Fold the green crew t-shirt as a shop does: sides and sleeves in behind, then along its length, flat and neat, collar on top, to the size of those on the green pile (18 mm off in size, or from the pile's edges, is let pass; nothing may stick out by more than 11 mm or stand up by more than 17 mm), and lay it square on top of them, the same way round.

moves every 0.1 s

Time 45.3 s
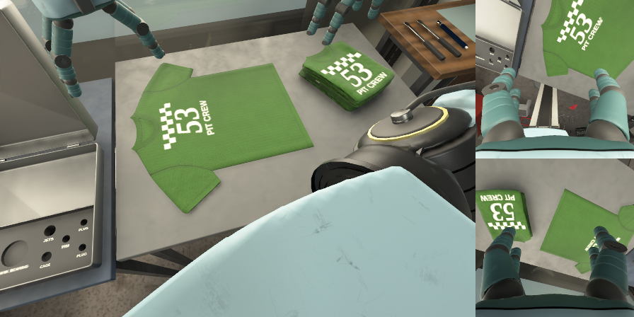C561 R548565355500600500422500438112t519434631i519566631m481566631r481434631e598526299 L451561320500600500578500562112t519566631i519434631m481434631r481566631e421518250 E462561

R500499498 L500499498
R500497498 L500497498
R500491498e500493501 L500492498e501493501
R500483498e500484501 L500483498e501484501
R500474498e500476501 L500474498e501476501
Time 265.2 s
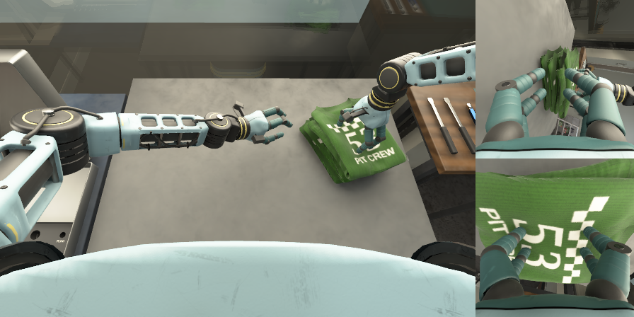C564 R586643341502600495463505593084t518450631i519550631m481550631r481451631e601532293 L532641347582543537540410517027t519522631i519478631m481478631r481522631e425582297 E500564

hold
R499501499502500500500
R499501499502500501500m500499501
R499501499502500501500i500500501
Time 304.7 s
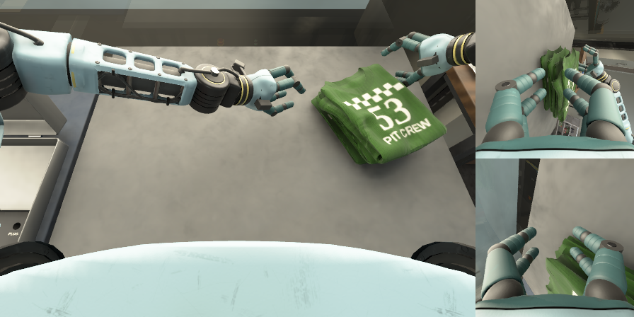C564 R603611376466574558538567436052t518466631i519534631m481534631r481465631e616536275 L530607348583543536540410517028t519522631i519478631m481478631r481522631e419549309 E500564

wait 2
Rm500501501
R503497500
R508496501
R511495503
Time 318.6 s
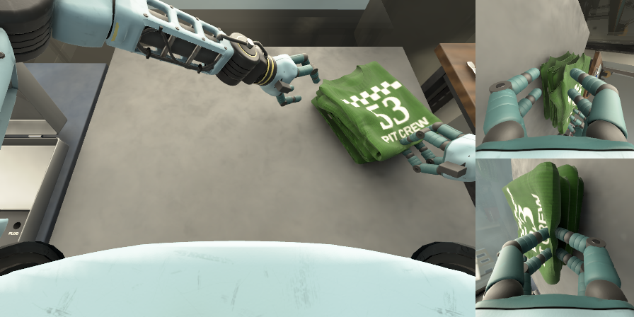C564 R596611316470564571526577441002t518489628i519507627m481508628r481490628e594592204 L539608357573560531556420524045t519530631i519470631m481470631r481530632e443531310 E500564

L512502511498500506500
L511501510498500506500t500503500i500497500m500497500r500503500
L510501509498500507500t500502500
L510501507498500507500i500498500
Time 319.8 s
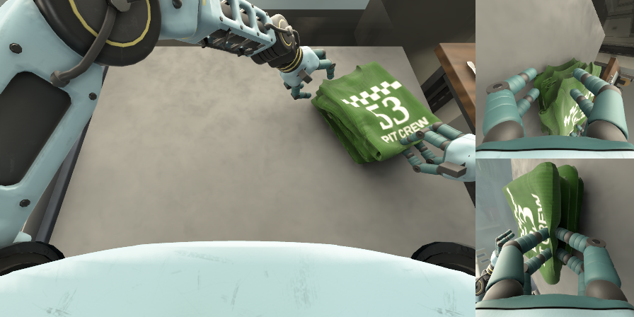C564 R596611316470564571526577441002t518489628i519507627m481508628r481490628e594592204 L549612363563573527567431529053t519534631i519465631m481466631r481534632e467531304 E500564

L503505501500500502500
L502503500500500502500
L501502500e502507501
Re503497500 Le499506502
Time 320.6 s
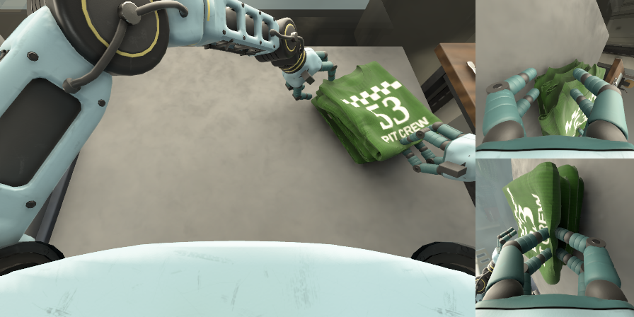C564 R596611316470564571526577441002t518489628i519507627m481508628r481490628e594592204 L550614364562574526568433529053t519534631i519465631m481466631r481534632e467534304 E500564

hold
hold
hold
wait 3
L499500499
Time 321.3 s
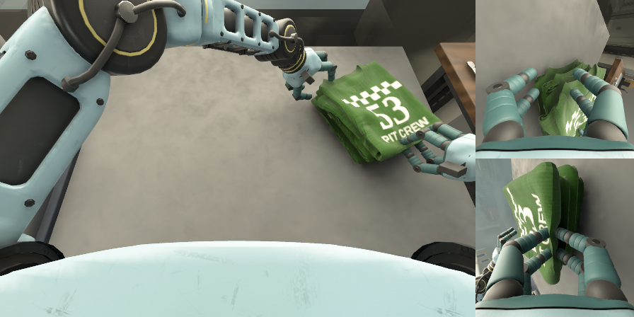C564 R596611316470564571526577441002t518489628i519507627m481508628r481490628e594591204 L550614364562574526568433529053t519534631i519465631m481466631r481534632e467535305 E500564

L499501499e499504502
Le498504502
L499501499
L499502498
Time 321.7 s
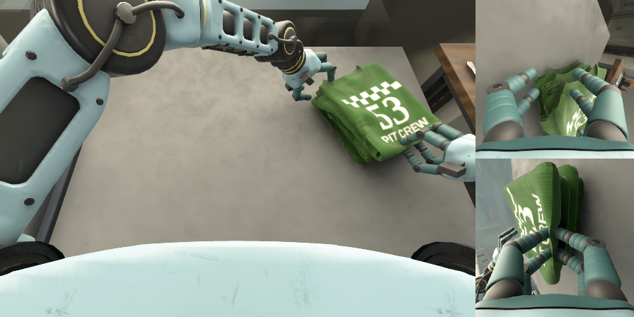C564 R596612316470564571526577441002t518489628i519507627m481508628r481490628e594592204 L550615364562574526568433529053t519534631i519465631m481466631r481534632e466536305 E500564

Le498505502
L500502498
hold
L499501500
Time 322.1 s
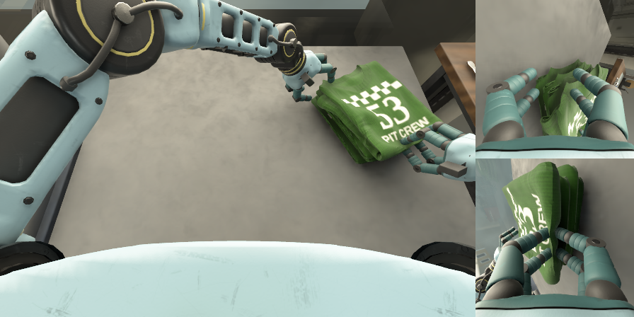C564 R596611316470564571526577441002t518489628i519507627m481508628r481490628e594591204 L550616364562574526568433529053t519534631i519465631m481466631r481534632e466537306 E500564

Le498506503
L499501499
L499501499
L499502499
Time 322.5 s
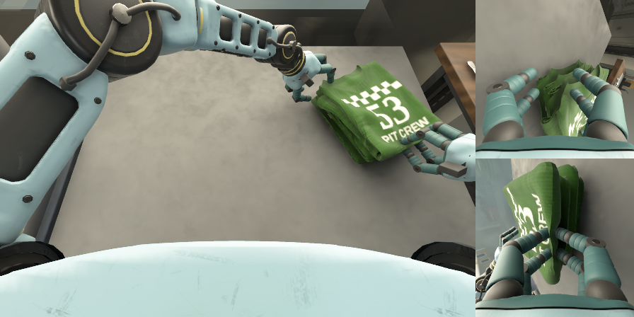C564 R596611316470564571526577441002t518489628i519507627m481508628r481490628e594591204 L550616364562574526568433529053t519534631i519465631m481466631r481534632e465538306 E500564

L499502499
Le498505502
L499501499
L499501499
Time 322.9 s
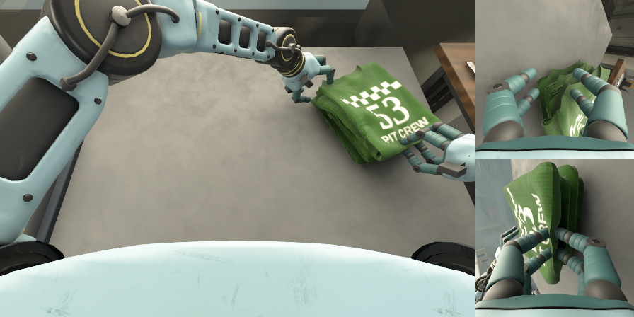C564 R596611316470564571526577441002t518489628i519507627m481508628r481490628e594591204 L550617364562574526568433529053t519534631i519465631m481466631r481534631e464539307 E500564

hold
L499501499e499504501
L499502499e498505501
L499502499e496507502
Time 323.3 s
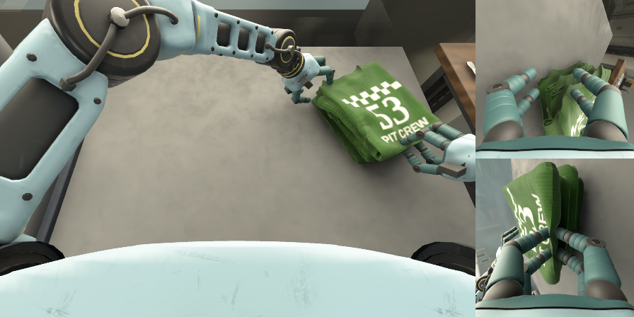C564 R596611316470564571526577441002t518489628i519507627m481508628r481490628e594592204 L550618364562574526568433529053t519534631i519465631m481466631r481535631e464540307 E500564

L499502499r500500499
hold
hold
L500501499r500498500
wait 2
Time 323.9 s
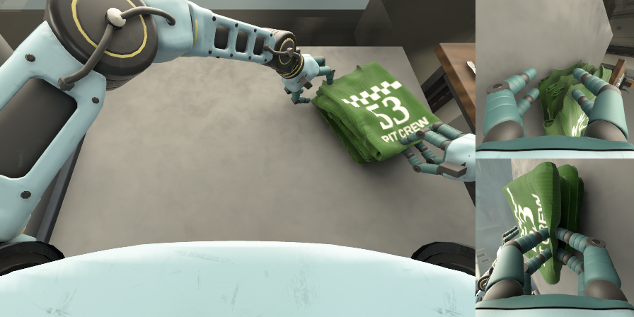C564 R596611316470564571526577441002t518489628i519507627m481508628r481490628e595592204 L550618364562574526568433529053t519534631i519465631m481466631r481536630e463541308 E500564

L499499499r500497501
hold
Lr500496501
hold
hold
hold
Lr500496500
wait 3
Lr500496499
hold
hold
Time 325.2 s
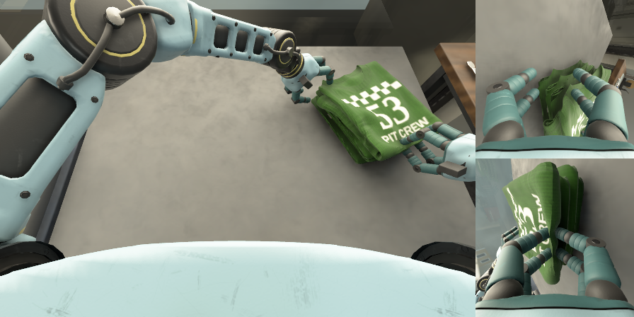C564 R596611316470564571526577441002t518489628i519507627m481508628r481490628e595592204 L550618364562574526568433529053t519535631i519465631m481466631r481536631e463541308 E500564

Lt500501500m500499500
hold
L499501499
hold
L498501498i500499500m500499500e499504502
Le496503501
L497501498
L497501497r500495500
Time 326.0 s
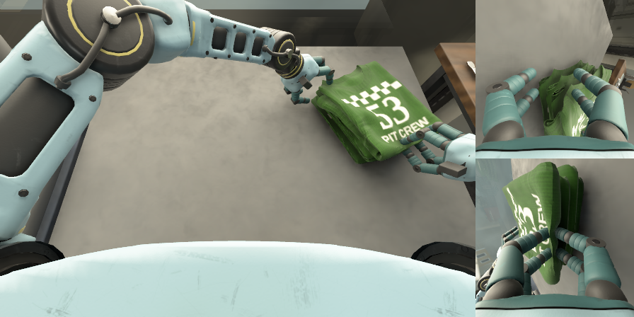C564 R596611316470564571526577441002t518489628i519507627m481508628r481490628e594591204 L550618364562574527568433529054t519535631i519465631m481465631r481536631e462541308 E500564

L497501497
L496500497e496500501
L496500497e495502502
L496500496r500493500e496501502
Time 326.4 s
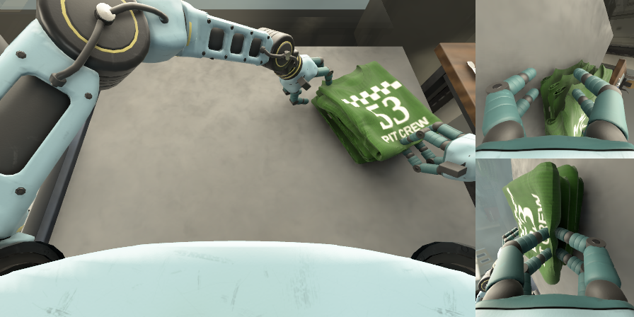C564 R596611316470564571526577441002t518489628i519507627m481508628r481490628e594592204 L549618363562574527568433529054t519535631i519465631m481465631r481537631e460541308 E500564

L496501496t500501500i500499500m500499500e496502502
L496500496e497501502
L496500497e496502502
L496500497e496502502
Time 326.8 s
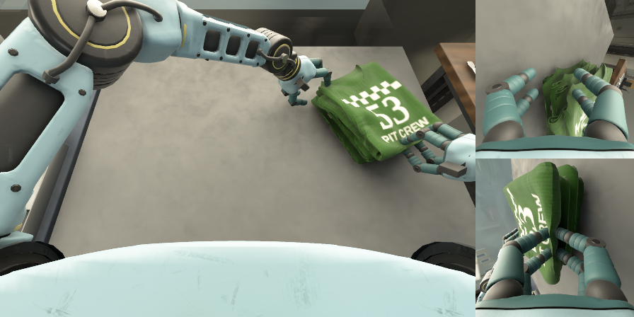C564 R596611316470564571526577441002t518489628i519507627m481508628r481490628e594591204 L548618362562574527568433529055t519536631i519464631m481464631r481537631e459541309 E500564

Le496502501
L497501497
L497501497r500492499
hold
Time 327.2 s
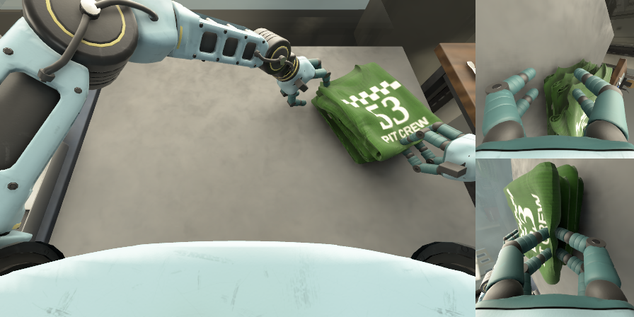C564 R596611316470564571526577441002t518489628i519507627m481508628r481490628e594592204 L547618362562574527568433529055t519536631i519464631m481464631r481538631e457541309 E500564

L498500498
Lr500491499
hold
Lr500491499
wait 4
L499497498
L498494498
